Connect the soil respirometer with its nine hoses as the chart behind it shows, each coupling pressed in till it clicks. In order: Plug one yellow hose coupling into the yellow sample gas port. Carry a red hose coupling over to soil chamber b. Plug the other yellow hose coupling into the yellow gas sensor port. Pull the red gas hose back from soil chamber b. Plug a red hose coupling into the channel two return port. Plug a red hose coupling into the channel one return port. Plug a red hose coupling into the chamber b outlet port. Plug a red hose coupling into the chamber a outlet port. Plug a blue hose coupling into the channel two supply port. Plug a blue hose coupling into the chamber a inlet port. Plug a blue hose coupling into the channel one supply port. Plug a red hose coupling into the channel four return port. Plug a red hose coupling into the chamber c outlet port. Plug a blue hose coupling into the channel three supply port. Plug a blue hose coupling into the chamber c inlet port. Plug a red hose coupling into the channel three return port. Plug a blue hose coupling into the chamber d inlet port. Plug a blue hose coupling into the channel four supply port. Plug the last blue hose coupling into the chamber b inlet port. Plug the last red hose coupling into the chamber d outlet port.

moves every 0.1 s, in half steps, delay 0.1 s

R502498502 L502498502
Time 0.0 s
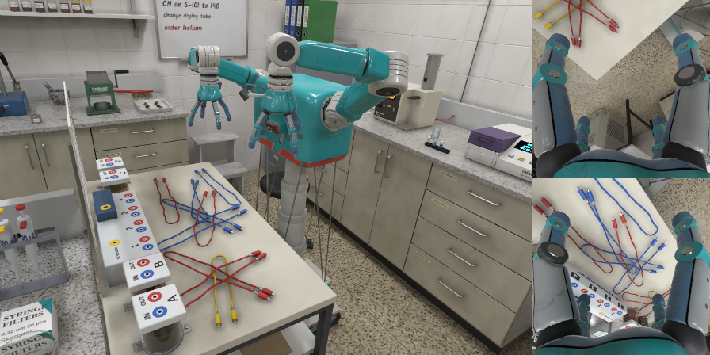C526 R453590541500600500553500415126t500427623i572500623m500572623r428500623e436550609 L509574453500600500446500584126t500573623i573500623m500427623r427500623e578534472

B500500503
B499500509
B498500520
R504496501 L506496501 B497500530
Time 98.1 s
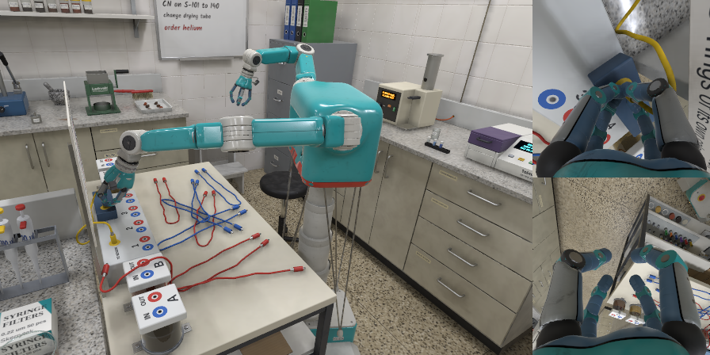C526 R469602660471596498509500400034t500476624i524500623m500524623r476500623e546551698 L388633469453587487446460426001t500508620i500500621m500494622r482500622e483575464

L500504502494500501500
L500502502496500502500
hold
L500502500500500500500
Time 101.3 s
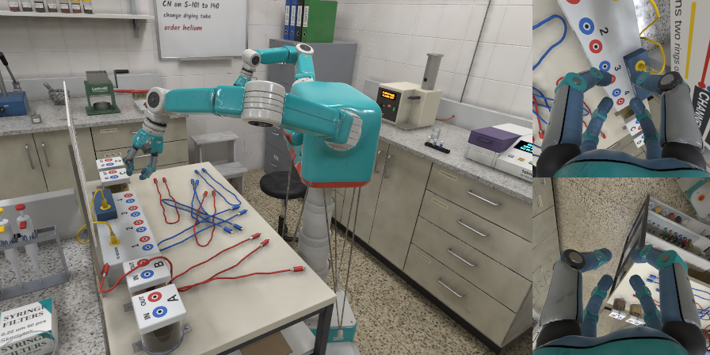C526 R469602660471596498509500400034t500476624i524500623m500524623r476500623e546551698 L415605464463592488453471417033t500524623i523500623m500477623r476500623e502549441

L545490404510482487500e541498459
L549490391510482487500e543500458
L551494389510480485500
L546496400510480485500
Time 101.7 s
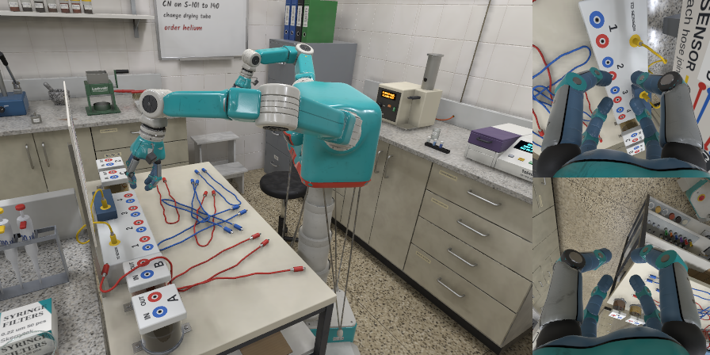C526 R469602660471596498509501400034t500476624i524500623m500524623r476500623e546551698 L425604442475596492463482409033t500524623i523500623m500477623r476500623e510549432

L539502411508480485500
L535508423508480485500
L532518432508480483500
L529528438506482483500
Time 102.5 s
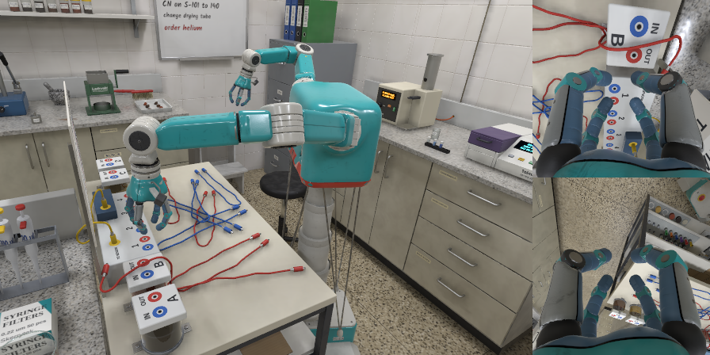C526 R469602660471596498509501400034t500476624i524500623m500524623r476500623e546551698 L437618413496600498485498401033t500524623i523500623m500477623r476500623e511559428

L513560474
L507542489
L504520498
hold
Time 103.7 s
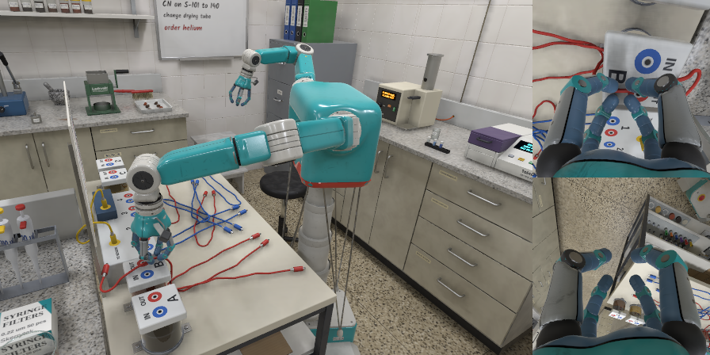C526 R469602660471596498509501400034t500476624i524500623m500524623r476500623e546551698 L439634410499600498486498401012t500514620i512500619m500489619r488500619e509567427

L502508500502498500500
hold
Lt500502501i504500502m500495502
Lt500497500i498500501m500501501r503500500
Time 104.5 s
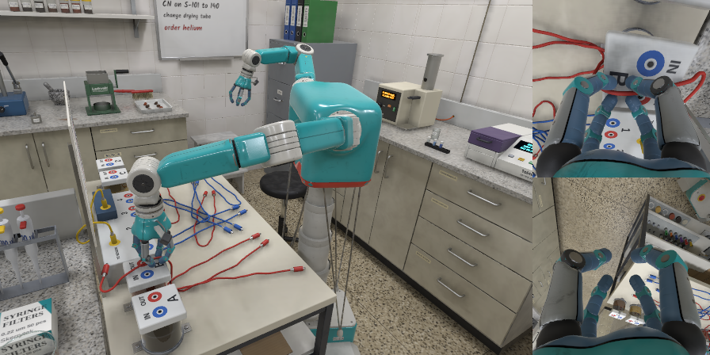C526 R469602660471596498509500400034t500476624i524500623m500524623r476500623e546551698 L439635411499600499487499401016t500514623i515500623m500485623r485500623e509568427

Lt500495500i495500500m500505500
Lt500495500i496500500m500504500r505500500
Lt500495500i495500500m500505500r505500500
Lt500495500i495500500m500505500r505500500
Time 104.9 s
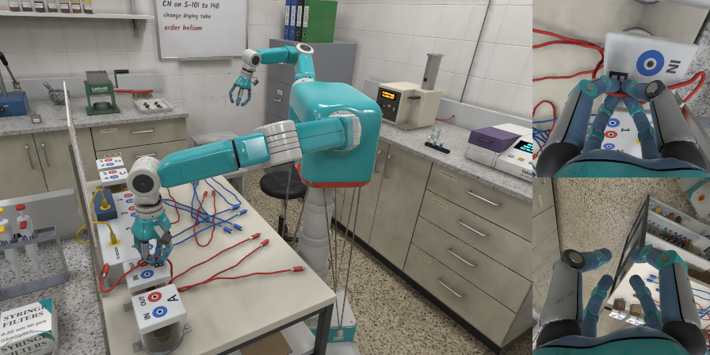C526 R469602660471596498509500400034t500476624i524500623m500524623r476500623e546551698 L439635411499600499487499401007t500509624i511500623m500489623r490500624e509568427

Lt500494500i494500500m500506500r506500500
Lt500494499i493500499m500507499r507500499
Lt500498498i492500499m500508499r506500499
Li490500501m500504498r503500498
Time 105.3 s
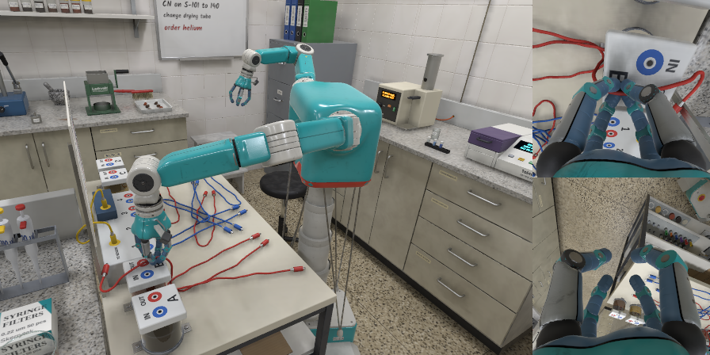C526 R469602660471596498509500400034t500476624i524500623m500524623r476500623e546551698 L439634411499600499487499401005t500509626i510500625m500490625r490500626e509567427

Lt500479487i474500482m500526482r526500482
Lt500466474i460500458m500541459r541500459
Lt500461462i457500433m500546439r545500440
Lt500465464i460500440m500542444r542500444
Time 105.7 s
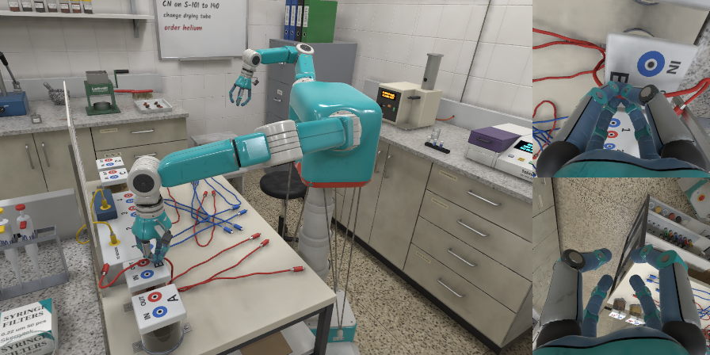C526 R469602660471596498509501400034t500476624i524500623m500524623r476500623e546551698 L439635410499600499487499401000t500503622i504500623m500495622r496500622e509568427

Li460500443m500542445r542500445
Lr542500446
hold
Lr542500445
hold
Lr543500444
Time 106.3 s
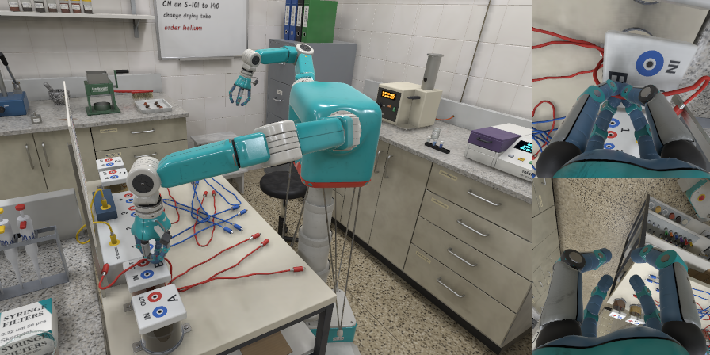C526 R469602660471596498509500400034t500476624i524500623m500524623r476500623e546551698 L439635410499600499487499401000t500503622i505500623m500495622r495500623e509568427

L502504500
L502494500
L502484500
L502468500
L500456500
L500448500
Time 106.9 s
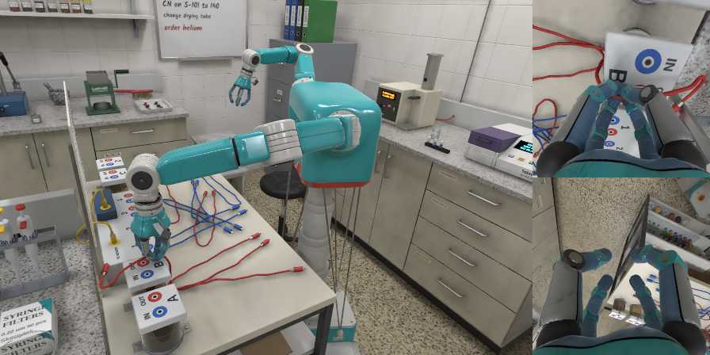C526 R469602660471596498509501400034t500476624i524500623m500524623r476500623e546551698 L439631410499600499487499401000t500503622i505500624m500495622r495500623e510565427

L500444500
L500444498
L498442498
L498442498
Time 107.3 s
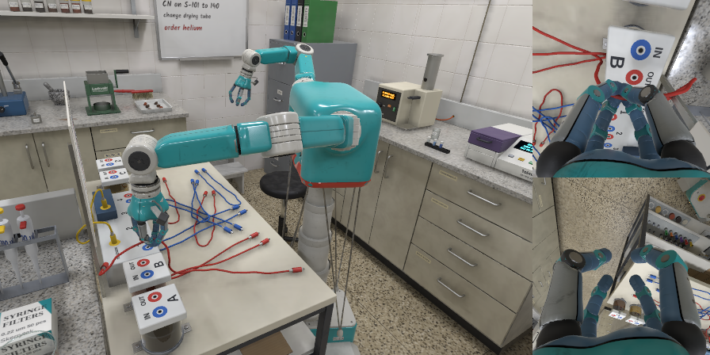C526 R469602660471596498509501400034t500476624i524500623m500524623r476500623e546551698 L438619410499600499487499401000t500503622i505500624m500495622r495500623e510561428

L498444498
L496444499
L498444498
L498444498500504500500
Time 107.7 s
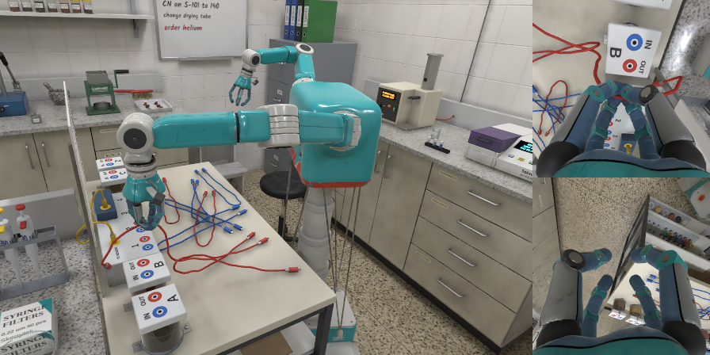C526 R469602660471596498509501400034t500476624i524500623m500524623r476500623e546551698 L437608410499600499487499401000t500503622i505500624m500495622r495500623e508557431

L498448498498510500500
L500450500498520500500
L504448500498532500500
L510450503498546500500
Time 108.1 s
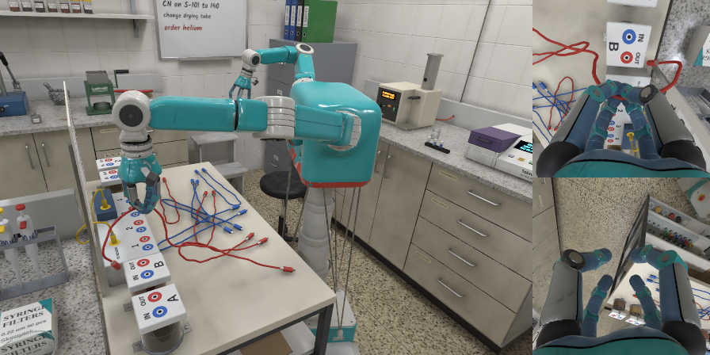C526 R469602660471596498509501400034t500476624i524500623m500524623r476500623e546551698 L437597409498600498476498403000t500503622i505500624m500495622r495500623e506554434

L515452508498558500500
L524458513498562500500
L532462516496564500500e547470476
L537472520496564500500e557472473
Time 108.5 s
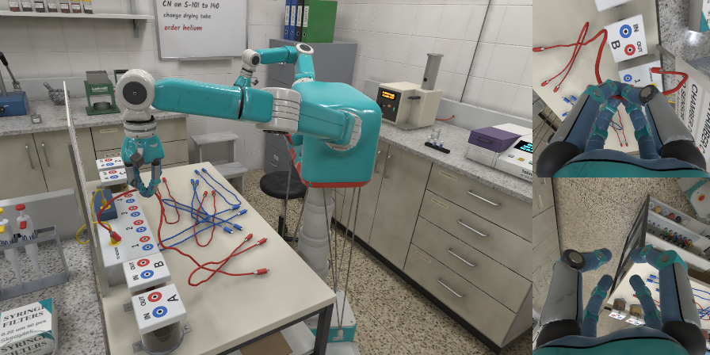C526 R469603660471596498509501400034t500476624i524500623m500524623r476500623e546551698 L441588411497600497438496422000t500503622i505500623m500495622r495500623e513548431

L541480523498562500500
L543488523498562500500
L543492523496562500500
L543496525496564500500
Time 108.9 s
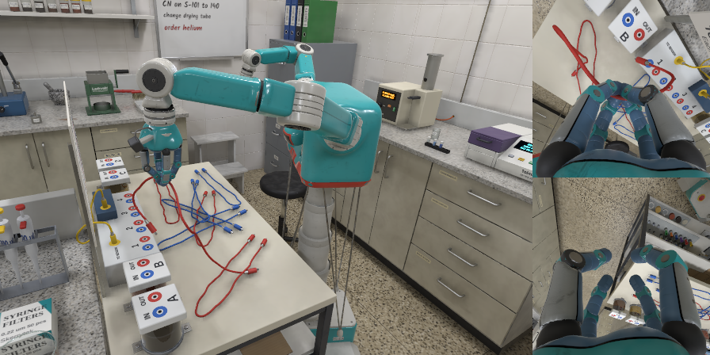C526 R469602660471596498509501400034t500476624i524500623m500524623r476500623e546551698 L450585416495600496409494459000t500503622i505500624m500495622r495500623e525545424

L543498525496562499500
L543500525496562499500
L543504525496562499500
L543506525496564499500
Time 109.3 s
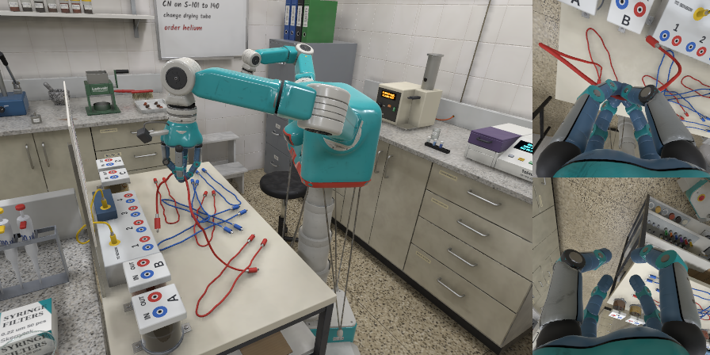C526 R469602660471596498509501400034t500476624i524500623m500524623r476500623e546551698 L459585421494600495400494505000t500503622i505500624m500495622r495500623e535546419

L543508523496564499500
L541510523494562499500
L541512523494562499500
L541514523494562499500
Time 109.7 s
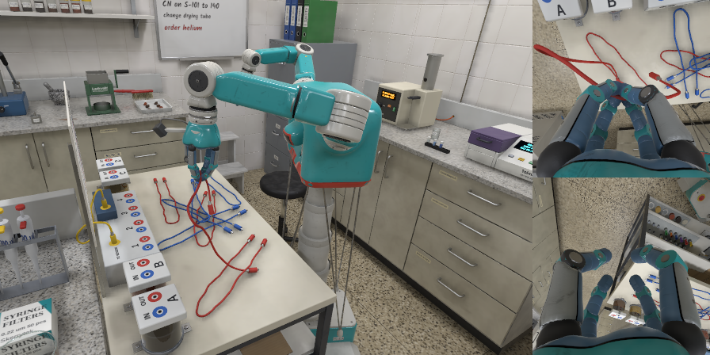C526 R469602660471596498509501400034t500476624i524500623m500524623r476500623e546551698 L468588426492600494414496550000t500503622i505500624m500495622r495500623e544548416

L541516523494562499500
L539516523494562497500
L539518523494562497500
L537520524494562497500
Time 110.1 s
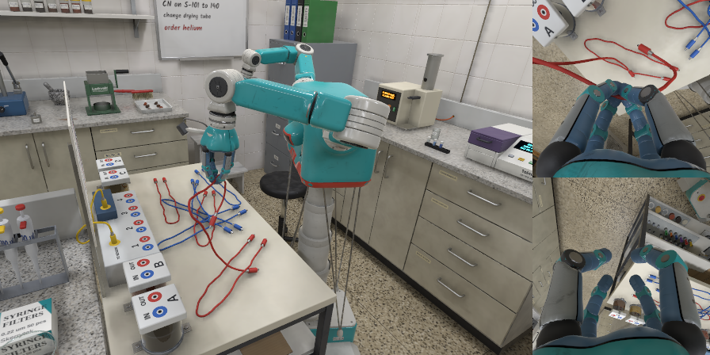C526 R469602660471596498509501400034t500476624i524500623m500524623r476500623e546551698 L476592430490599494445500584000t500503622i505500624m500495622r495500623e552550414

L539520521494562497500
L539520521494556497500
L537520522494548499500
L530516518496534499500
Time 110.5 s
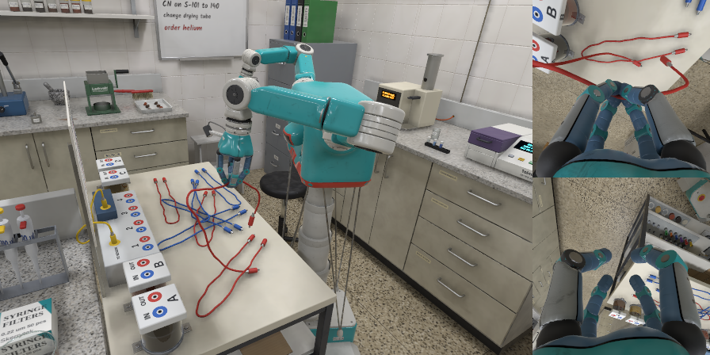C526 R469602660471596498509501400034t500476624i524500623m500524623r476500623e546551698 L484597435489599493486505599000t500503622i505500624m500495622r495500623e559552413

L524512513498520498500
L513506508
L504500503500502500500
L502498500
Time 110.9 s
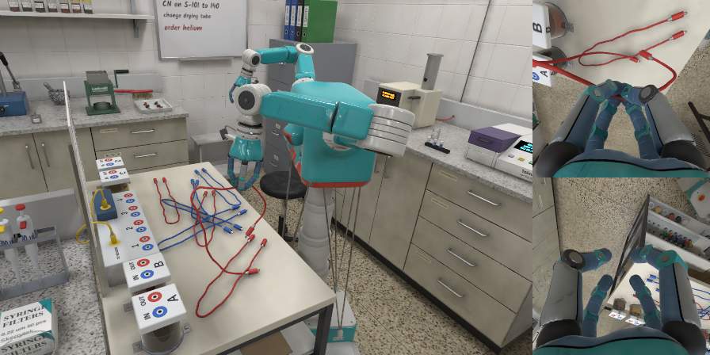C526 R469602660471596498509501400034t500476624i524500623m500524623r476500623e546551698 L488599437488599493499507600000t500503622i505500624m500495622r495500623e562553413

hold
hold
hold
hold
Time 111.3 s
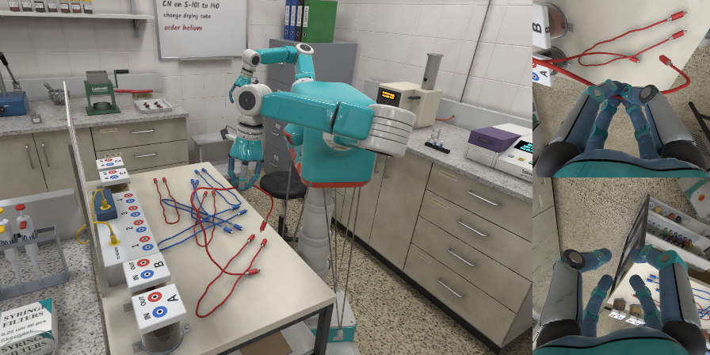C526 R469602660471596498509501400034t500476624i524500623m500524623r476500623e546551698 L489599437488599493499507600000t500503622i505500624m500495622r495500623e562553413

hold
hold
hold
hold
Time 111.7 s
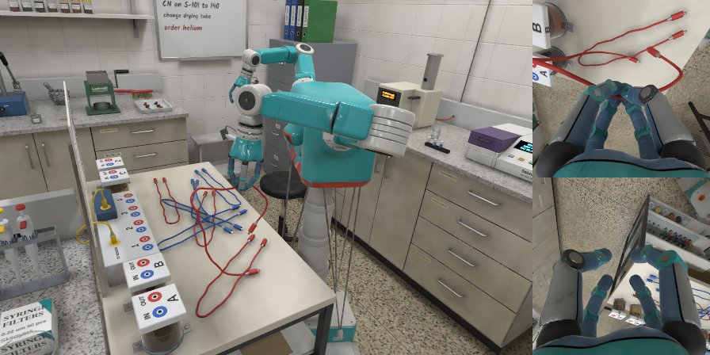C526 R469602660471596498509501400034t500476624i524500623m500524623r476500623e546551698 L489599437488599493499507600000t500503622i505500624m500495622r495500623e562553413

hold
hold
hold
hold
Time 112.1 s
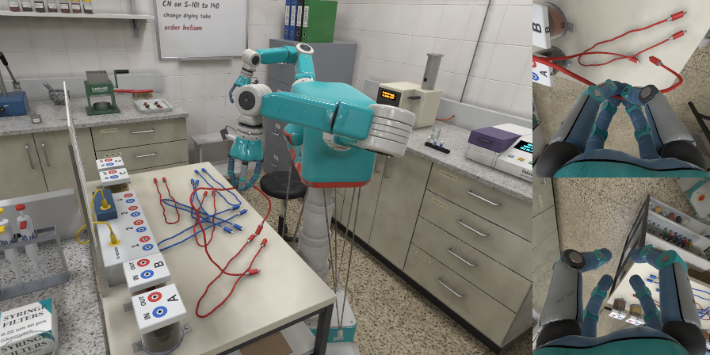C526 R469602660471596498509501400034t500476624i524500623m500524623r476500623e546551698 L488599437488599493499507600000t500503622i505500624m500495622r495500623e562553413

hold
hold
hold
hold
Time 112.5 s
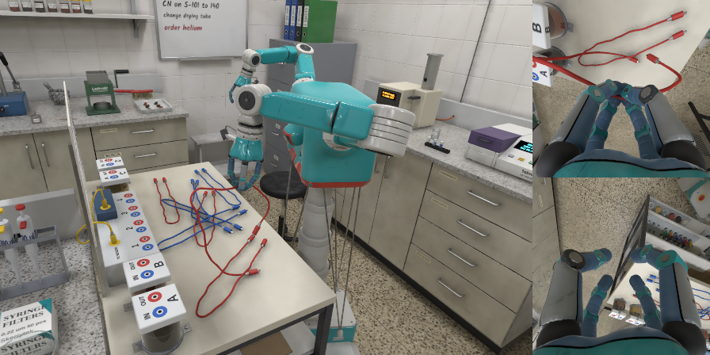C526 R469602660471596498509501400034t500476624i524500623m500524623r476500623e546551698 L488599437488599493499507600000t500503622i505500624m500495622r495500623e562553413

hold
hold
hold
hold
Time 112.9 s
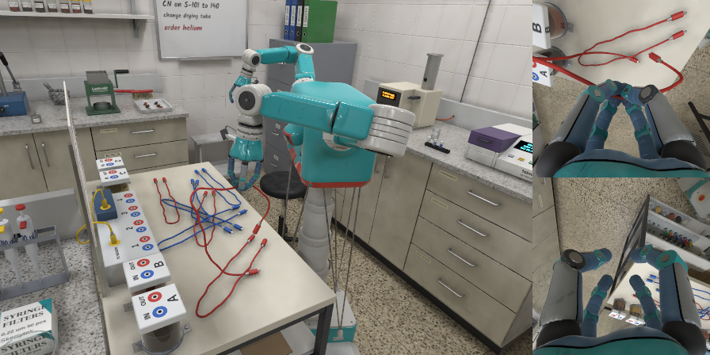C526 R469602660471596498509501400034t500476624i524500623m500524623r476500623e546551698 L488599437488599493499507600000t500503622i505500624m500495622r495500623e562553413

hold
hold
hold
L506508501
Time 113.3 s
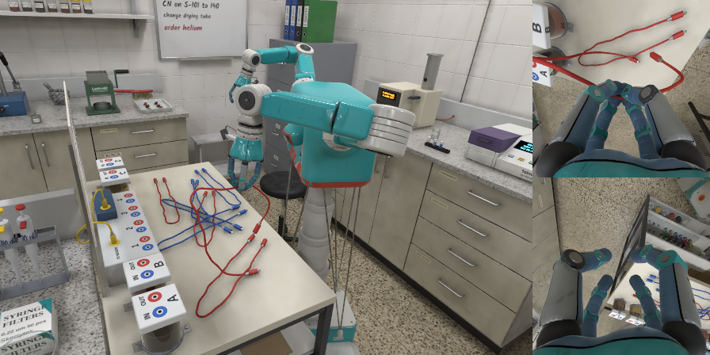C526 R469602660471596498509501400034t500476624i524500623m500524623r476500623e546551698 L488599437488599493499507600000t500503622i505500624m500495622r495500623e562553413

L516522502500502500500
L529540503
L534552502500502500500
L532554502
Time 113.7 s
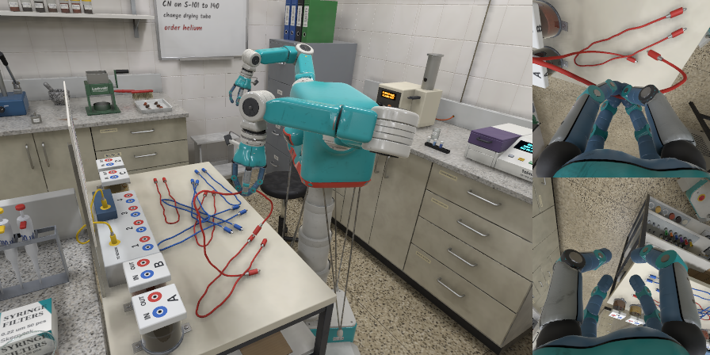C526 R469602660471596498509501400034t500476624i524500623m500524623r476500623e546551698 L492606438488599493500507600000t500503622i505500624m500495622r495500623e567554413

L529552503502502498500
L520552500502504498500
L514554496e506508499
L505552495500502498500e494508497
